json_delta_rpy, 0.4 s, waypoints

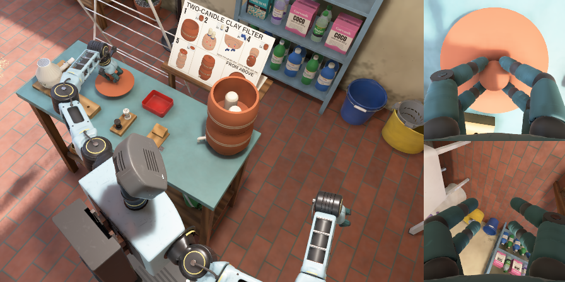R 521 -425 1052, 39 -17 -91, -47 81 -35, 40, tips 18 -28 131, 19 28 131, -19 28 131, -19 -28 131. L 422 701 903, 22 10 -97, 40 -92 0, 12, tips 20 13 129, 19 -15 129, -19 -17 130, -19 16 131. Base. Camera -116 -393 2194, 41 34 -85, 71 -70 6

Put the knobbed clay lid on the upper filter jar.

{"right": {"position": {"x": 0.2, "y": -0.7, "z": -0.5}, "rotation": {"roll": 0.2, "pitch": -0.1, "yaw": 0.0}, "index": {"index_x": 0.0, "index_y": 0.1, "index_z": 0.3}, "middle": {"middle_x": 0.0, "middle_y": -0.1, "middle_z": 0.0}, "ring": {"ring_x": 0.0, "ring_y": 0.1, "ring_z": 0.1}}, "left": {"position": {"x": 46.3, "y": -79.0, "z": 88.1}, "rotation": {"roll": 0.2, "pitch": -0.9, "yaw": -6.3}, "grip": 0.00, "thumb": {"thumb_x": -1.5, "thumb_y": -24.0, "thumb_z": -13.5}, "index": {"index_x": 0.0, "index_y": 39.0, "index_z": -27.0}, "middle": {"middle_x": 0.0, "middle_y": 41.0, "middle_z": -29.0}, "ring": {"ring_x": 0.0, "ring_y": -42.1, "ring_z": -31.0}}, "base": {"forward": -0.1, "left": 0.1, "turn_left": 0.0}}
